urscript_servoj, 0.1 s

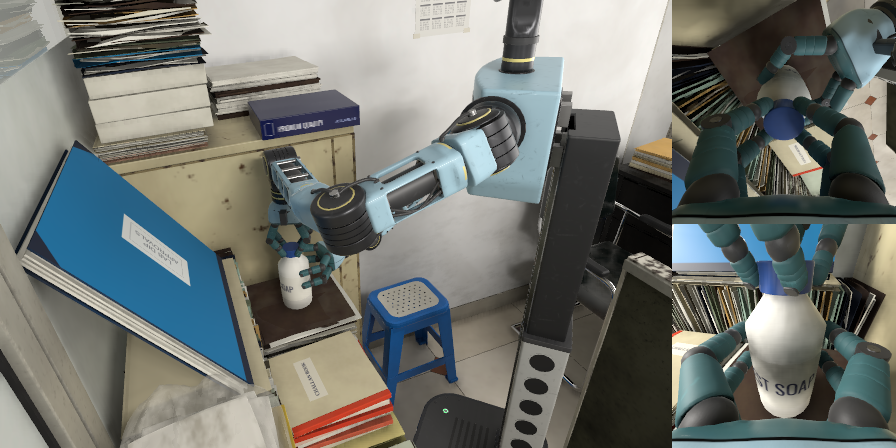R joints 35 -5 -81 49 -138 -20 -95, 485 235 326, 50 86 -7, 86 -50 0, 68, tips 19 -40 130, 19 44 131, -19 43 131, -19 -41 131. L joints 64 50 -72 97 -107 90 -114, 490 239 397, 0 0 -100, -93 -37 0, 18, tips 20 16 130, 19 -18 130, -19 -17 130, -19 18 130. Torso joints 946. Camera -12 991 980, 39 -77 -50, -91 -42 -6
servoj([0.6119, -0.0888, -1.4057, 0.8609, -2.4031, -0.3505, -1.6536]) # right
rq_move(99) # right
set_thumb([0.019, -0.040, 0.130]) # right
set_index([0.019, 0.044, 0.131]) # right
set_middle([-0.019, 0.043, 0.131]) # right
set_ring([-0.019, -0.041, 0.131]) # right
servoj([1.1174, 0.8785, -1.2492, 1.6969, -1.8624, 1.5704, -1.9949]) # left
rq_move(213) # left
set_thumb([0.020, 0.016, 0.130]) # left
set_index([0.019, -0.018, 0.130]) # left
set_middle([-0.019, -0.017, 0.130]) # left
set_ring([-0.019, 0.018, 0.130]) # left
set_torso([0.946])

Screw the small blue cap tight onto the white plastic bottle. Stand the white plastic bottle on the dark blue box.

servoj([0.6169, -0.0871, -1.4137, 0.8598, -2.4041, -0.3549, -1.6434]) # right
rq_move(132) # right
set_thumb([0.019, -0.018, 0.127]) # right
set_index([0.019, 0.009, 0.124]) # right
set_middle([-0.019, 0.007, 0.124]) # right
set_ring([-0.019, -0.008, 0.124]) # right
servoj([1.1188, 0.8776, -1.2490, 1.6937, -1.8605, 1.5711, -2.0027]) # left
rq_move(247) # left
set_thumb([0.018, -0.001, 0.123]) # left
set_index([0.020, 0.012, 0.115]) # left
set_middle([-0.018, 0.011, 0.115]) # left
set_ring([-0.018, -0.012, 0.115]) # left
